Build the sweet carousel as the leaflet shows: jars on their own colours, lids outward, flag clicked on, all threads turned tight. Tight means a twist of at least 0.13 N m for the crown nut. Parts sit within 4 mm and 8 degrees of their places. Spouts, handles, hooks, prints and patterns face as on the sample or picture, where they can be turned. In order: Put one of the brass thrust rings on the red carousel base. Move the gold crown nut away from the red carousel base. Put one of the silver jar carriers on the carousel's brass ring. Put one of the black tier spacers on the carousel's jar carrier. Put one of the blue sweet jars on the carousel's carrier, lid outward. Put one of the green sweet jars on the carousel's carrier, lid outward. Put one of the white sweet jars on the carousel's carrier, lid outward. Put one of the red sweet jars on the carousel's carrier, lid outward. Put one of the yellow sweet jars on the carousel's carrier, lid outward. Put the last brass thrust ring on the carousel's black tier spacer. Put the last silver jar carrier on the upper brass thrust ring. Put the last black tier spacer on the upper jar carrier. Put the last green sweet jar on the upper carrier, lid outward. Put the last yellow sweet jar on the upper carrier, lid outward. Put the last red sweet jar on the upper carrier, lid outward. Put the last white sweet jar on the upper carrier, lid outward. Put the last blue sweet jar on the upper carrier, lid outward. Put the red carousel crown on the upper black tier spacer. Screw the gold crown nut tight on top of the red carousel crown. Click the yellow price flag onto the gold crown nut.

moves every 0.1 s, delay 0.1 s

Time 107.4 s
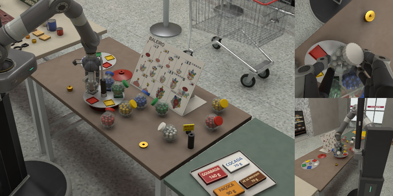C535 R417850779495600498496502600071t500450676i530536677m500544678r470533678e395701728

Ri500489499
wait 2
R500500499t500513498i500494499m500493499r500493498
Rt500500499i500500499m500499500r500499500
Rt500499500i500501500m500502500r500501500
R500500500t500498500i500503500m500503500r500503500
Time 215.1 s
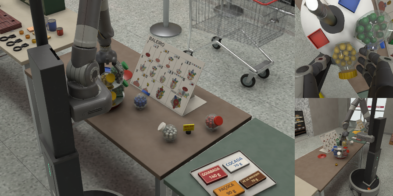C535 R444820745500600498598500519086t500445676i530554678m500554678r470553678e442666694

R500477500i500502500
R502468499500501500500
R510465497500506500500i500501500
R520466494500511500500
R533471491499518500500
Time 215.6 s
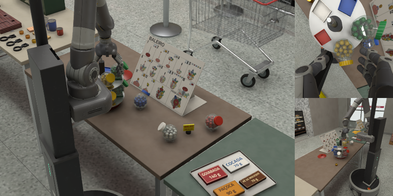C535 R447805744500600499599500512090t500442676i530556678m500556678r470556678e435661679

R544476487499525500500
R551483486500529500500
R552489485500530499500
R552498485499529499500
R552505486499529499500
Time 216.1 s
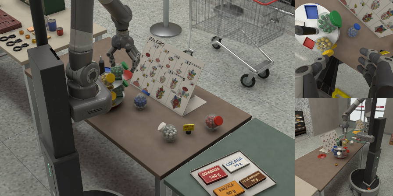C535 R470795738500600499595500468090t500442676i530556678m500556678r470556678e435660673

R553512485499530499500
R553516485500530499500
R552519485500529499500
R551521485500528499500
R551523485500529498500
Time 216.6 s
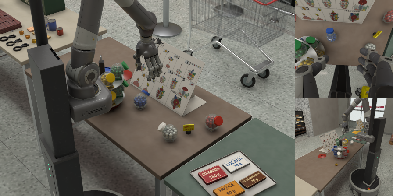C535 R499801729499600499562500422090t500442676i530556678m500556678r470556678e449664680

R550523486499529498500
R550524486499528499500e536519514
R550524486500528499500
R551524486500528499500
R550523486500528498500
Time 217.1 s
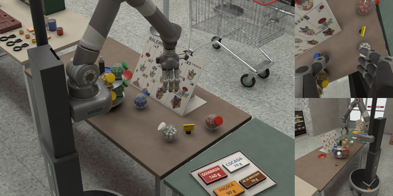C535 R530815720498600498505498400090t500442676i530556678m500556678r470556678e473676691

R549524486500528498500
R550524486500528499500
R550524486500528499500
R550524486499529499500
R549523486499528499500
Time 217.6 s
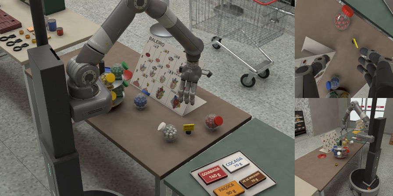C535 R555827713498600498457498410090t500442676i530556678m500556678r470556678e488690696

R548522487500527499500
R542519488500523499500
R533516491500518499500e520528498
R522510495500513498500
R513506497500508499500
